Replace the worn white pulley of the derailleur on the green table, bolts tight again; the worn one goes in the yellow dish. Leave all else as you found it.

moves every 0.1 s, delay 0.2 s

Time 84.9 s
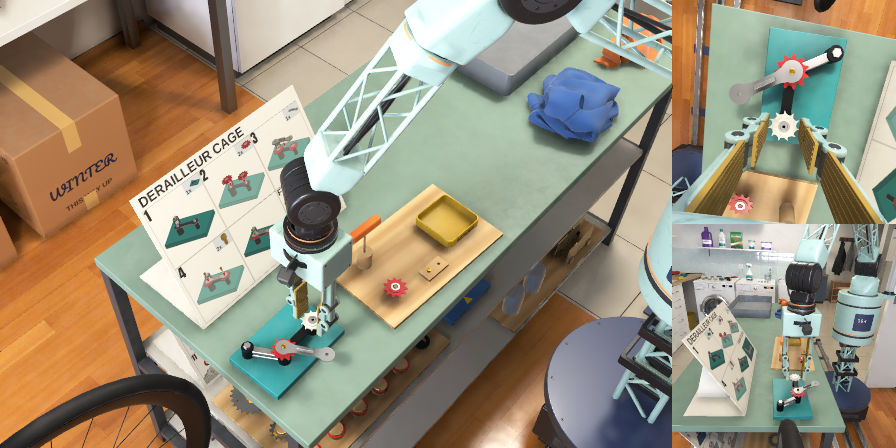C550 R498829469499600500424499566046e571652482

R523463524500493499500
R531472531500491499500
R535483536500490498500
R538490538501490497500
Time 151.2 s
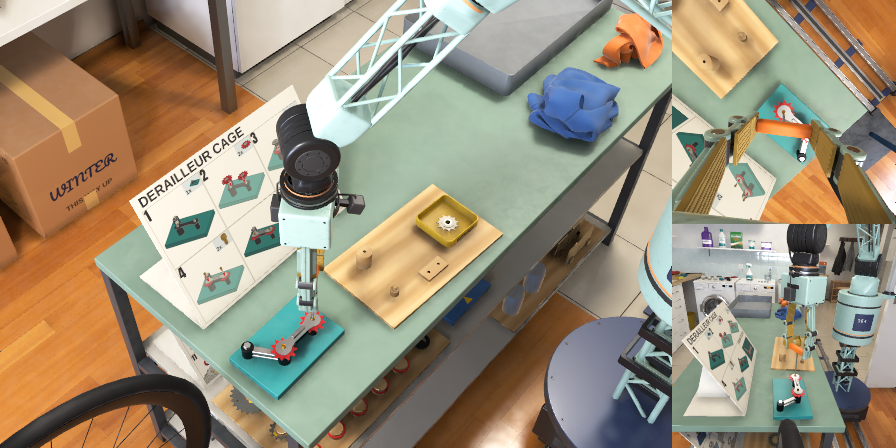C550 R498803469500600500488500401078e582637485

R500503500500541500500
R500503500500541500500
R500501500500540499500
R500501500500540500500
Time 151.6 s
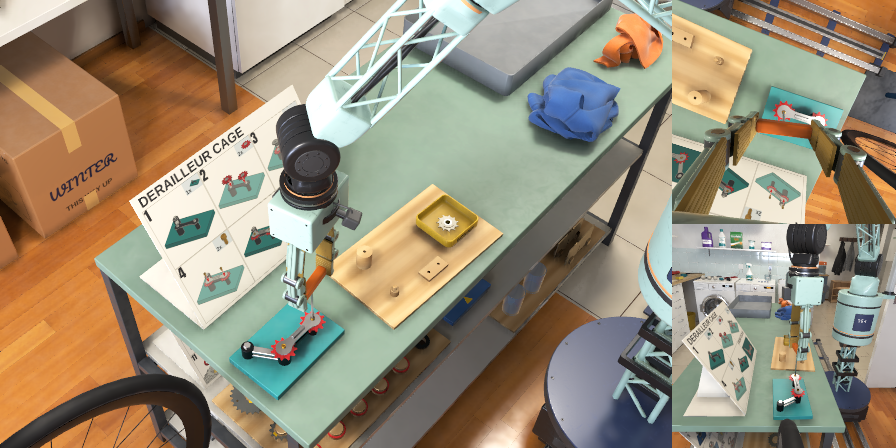C550 R498804469500600500442500418078e582637485

R500501500500541500500
R500501500500541500500
R500501500500540499500
R500501500500540499500
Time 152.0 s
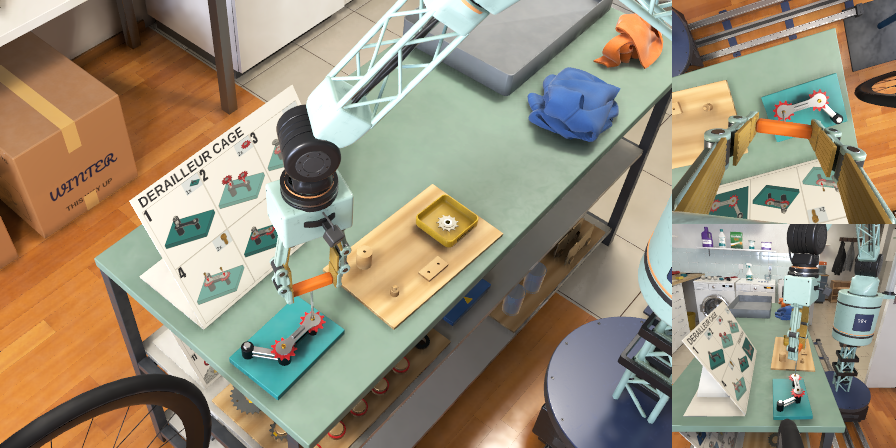C550 R498804469500600500405500468078e582637485

R500501500500540500500
R500501500500540500500
R500501500500540500500
R500501500500541499500
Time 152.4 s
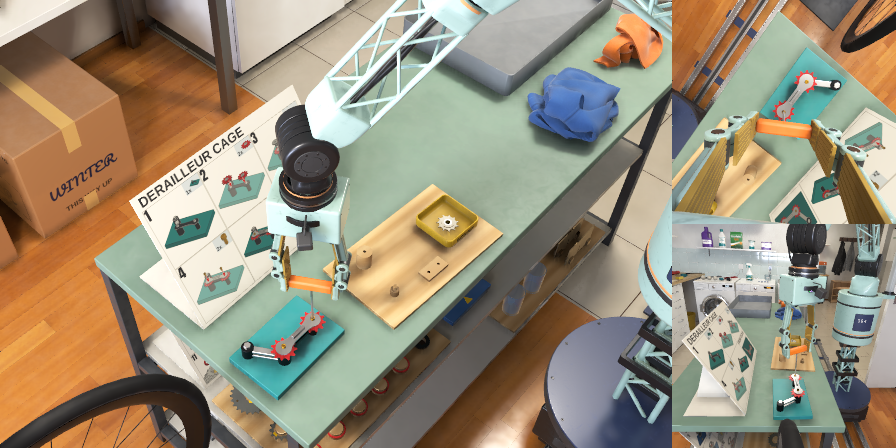C550 R498804469500600500407500536078e581637485

R500501500500541500500
R500501500500540500500
R500501500500540500500
R500501500500540500500
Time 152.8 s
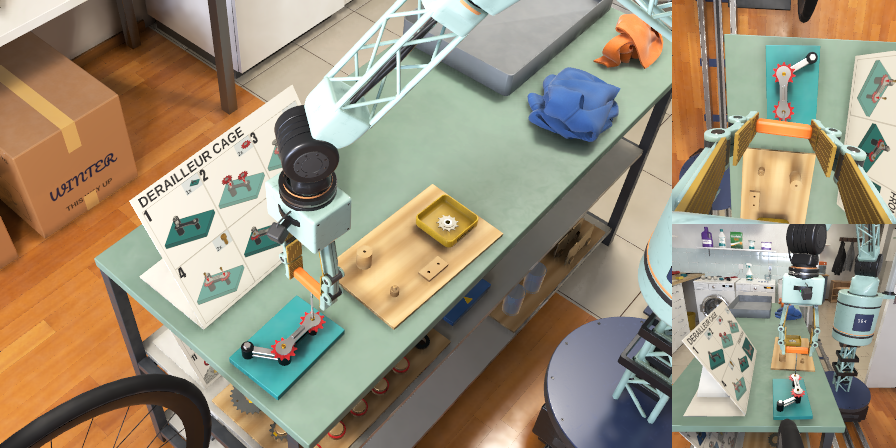C550 R498804469500600500446500584078e581638485

R500501500500541500500
R500501500500540500500
R500501500500540500500
R500501500500541500500
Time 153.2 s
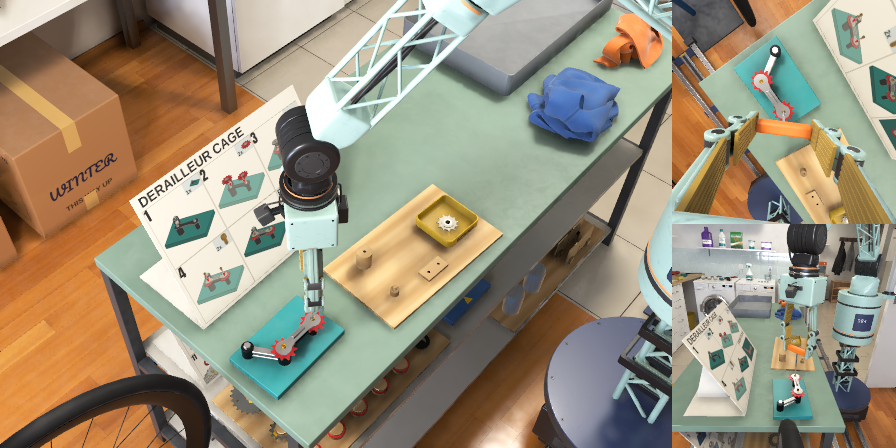C550 R498804469500600500497500600078e581638484

R500501500500541500500
R500501501500540500500
R500501500500540500500
R500501500500541500500
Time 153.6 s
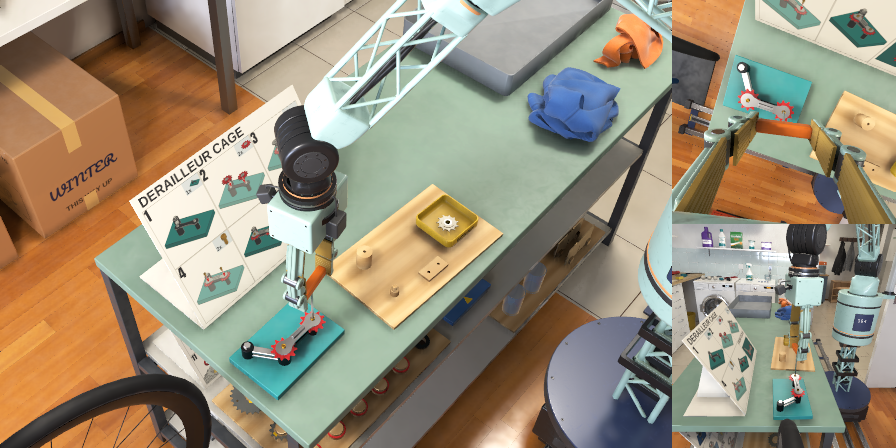C550 R498804469501600500562499578078e581638485

R500501500500541500500
R500501500500541500500
R500501500500542500500
R500501500500542500500
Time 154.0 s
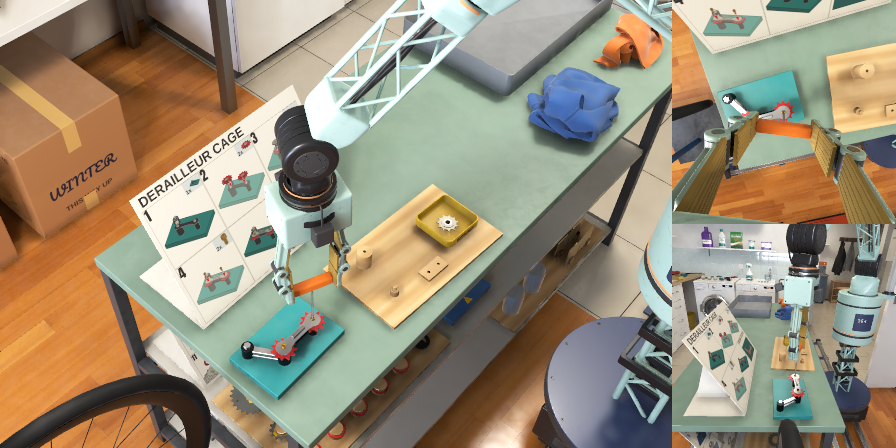C550 R499804469500600500594499535078e581638485

R500501500500541500500
R500501500500533500500
R500501500500522500500
R500501500500516500500
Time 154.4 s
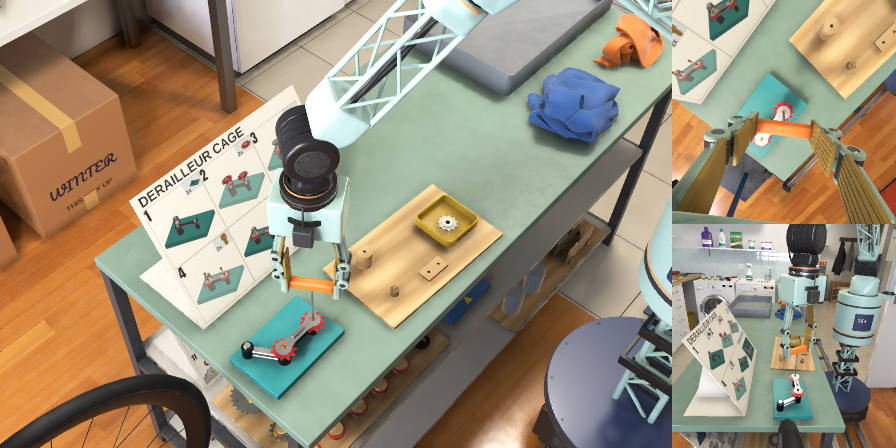C550 R498804469501600500596499473078e581638485

R500501500500515500500
R500501500500516500500
R500501500500516500500
R500501500500516500500
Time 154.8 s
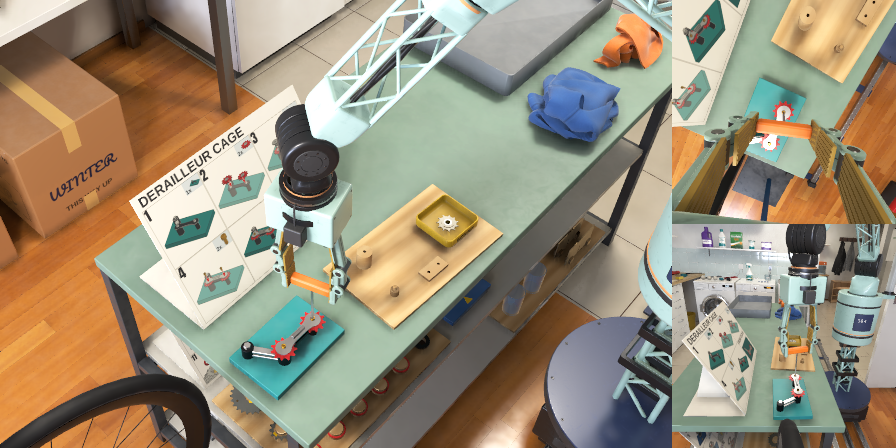C550 R499804469501600500588499453078e581638485

R500501500500516500500
R500500500500495500500
hold
hold
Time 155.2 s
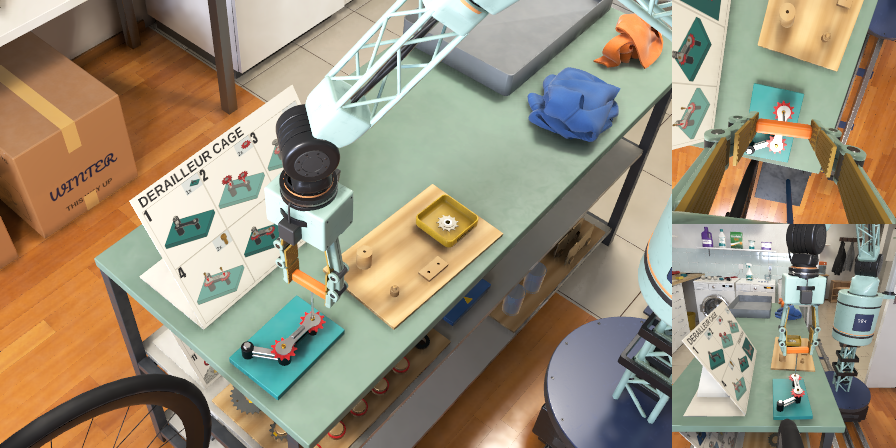C550 R499804469501600500581499441078e581637485

hold
hold
R499492499500495500500
R499485499500488500500
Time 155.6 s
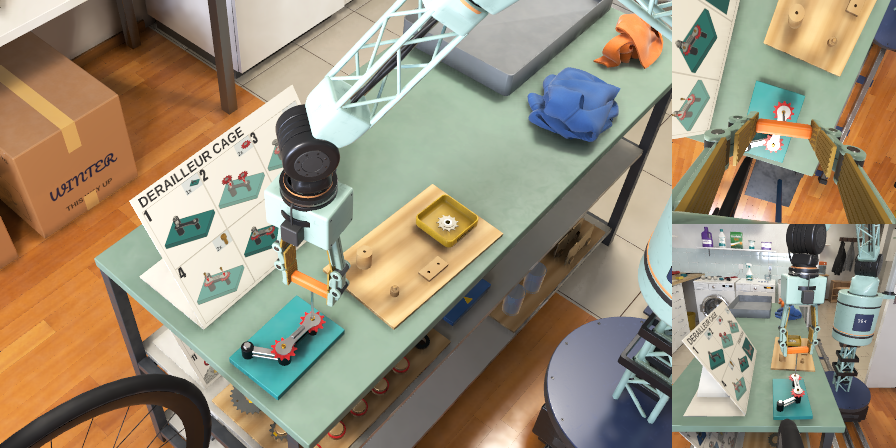C550 R499804469501600500585499448078e581637485

R498485498500477500500
R497491496500468500500
R496496495500464500500
R496497496500463500500
